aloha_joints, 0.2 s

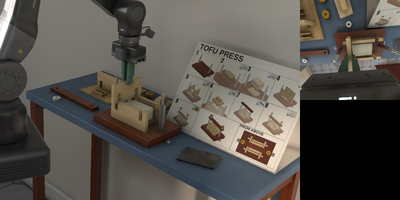R joints -14 26 100 -1 53 -5, 469 35 150, 0 -1 -100, 35 -94 1, 11. Torso joints 499. Camera -157 -1283 698, 44 81 -39, 89 -45 7
[-0.252, 0.455, 1.753, -0.014, 0.933, -0.094, 0.10, 0.499]

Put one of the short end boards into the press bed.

[-0.252, 0.490, 1.776, -0.015, 0.872, -0.093, 0.00, 0.499]
